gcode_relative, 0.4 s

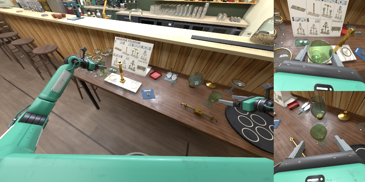R 477 -554 137, 73 25 -63, 32 -95 -1, 100. L 766 285 182, 64 -57 -51, -66 -75 1, 69. Base. Camera 133 1 588, 67 1 -74, 1 -100 0

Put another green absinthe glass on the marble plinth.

T1 G91 G1 X10.4 Y3.8 Z-6.5
T2 G91 G1 X0.0 Y0.0 Z0.0 A0.0 B0.0 C0.0 S59.4
